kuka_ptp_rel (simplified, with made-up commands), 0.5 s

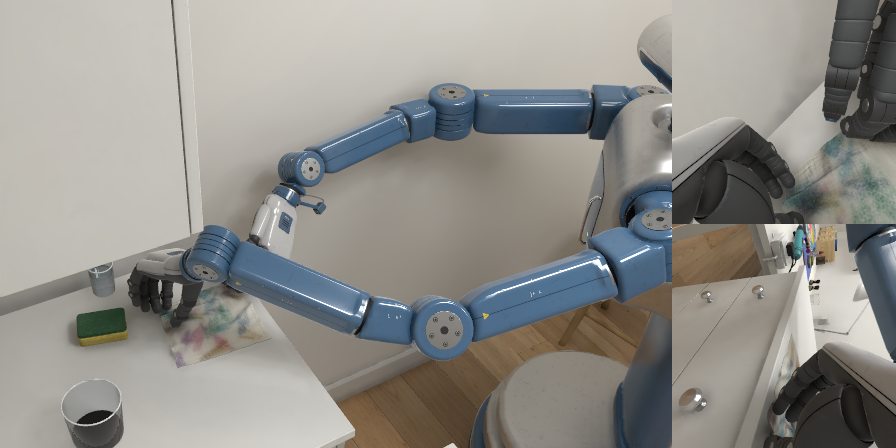R joints 87 -7 -89 46 117 -36 -97, 913 348 24, 65 34 -68, -47 89 0, 28, tips 22 41 176, 29 89 178, 6 91 178, -18 97 175, -40 97 155. L joints 71 33 -31 46 61 -71 -48, 1013 483 24, 19 15 -97, -77 64 -5, 30, tips 21 -40 177, 30 -93 179, 6 -91 178, -18 -97 174, -40 -98 156. Torso joints 226. Camera 464 1552 1206, 15 -77 -62, -97 -23 5

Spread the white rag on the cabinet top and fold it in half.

R: PTP_REL {A1 -0.24, A2 0.07, A3 0.72, A4 -0.84, A5 0.14, A6 -0.75, A7 -1.05}
R: GRIP(46.7)
R: SET_thumb({thumb_x -0.4, thumb_y 1.4, thumb_z -0.2})
R: SET_index({index_x 1.0, index_y 9.0, index_z -3.3})
R: SET_middle({middle_x 0.3, middle_y -1.2, middle_z 0.3})
R: SET_ring({ring_x -0.1, ring_y -0.5, ring_z -1.2})
R: SET_little({little_x 0.7, little_y 1.6, little_z 0.7})
L: PTP_REL {A1 0.61, A2 -0.85, A3 -0.21, A4 -1.23, A5 -0.33, A6 0.37, A7 -0.20}
L: GRIP(41.8)
L: SET_thumb({thumb_x 0.4, thumb_y -2.6, thumb_z -0.1})
L: SET_index({index_x 1.0, index_y 1.9, index_z -0.3})
L: SET_ring({ring_x 0.2, ring_y 0.1, ring_z -0.9})
L: SET_little({little_x 0.1, little_y -2.4, little_z -0.4})
